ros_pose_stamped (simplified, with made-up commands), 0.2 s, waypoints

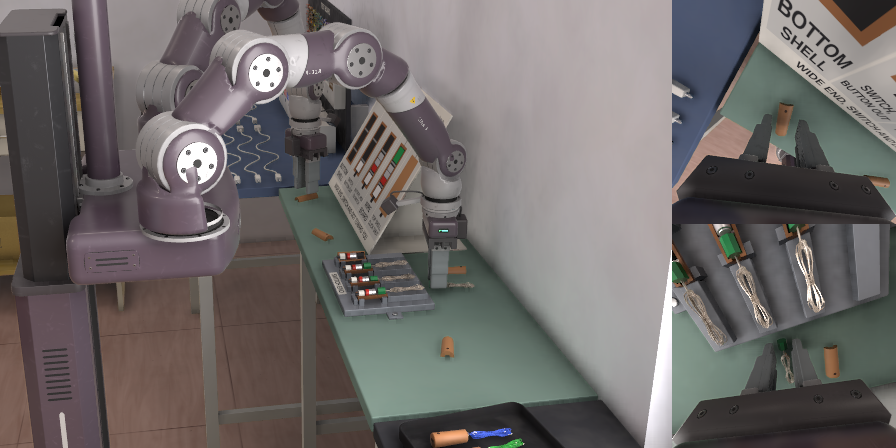R 500 -15 20, 0 0 -100, 15 99 0, 25. L 345 488 33, 0 0 -100, 43 -90 0, 34. Base. Camera 34 -1517 722, 17 92 -36, 98 -18 0
right_pose: {position: {x: 0.5003, y: -0.0150, z: 0.0201}, orientation: {x: 0.076, y: 0.997, z: 0.002, w: 0.000}}
right_gripper: {position: 0.0246}
left_pose: {position: {x: 0.3455, y: 0.4875, z: 0.0331}, orientation: {x: 0.975, y: 0.223, z: 0.002, w: 0.001}}
left_gripper: {position: 0.0343}
base: {forward: 0.0000, left: 0.0000, turn_left: 0.000}

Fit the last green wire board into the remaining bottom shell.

right_pose: {position: {x: 0.5003, y: -0.0150, z: 0.0189}, orientation: {x: 0.076, y: 0.997, z: 0.001, w: 0.000}}
right_gripper: {position: 0.0096}
left_pose: {position: {x: 0.3454, y: 0.4875, z: 0.0331}, orientation: {x: 0.975, y: 0.223, z: 0.002, w: 0.001}}
base: {forward: -0.0001, left: 0.0000, turn_left: 0.000}
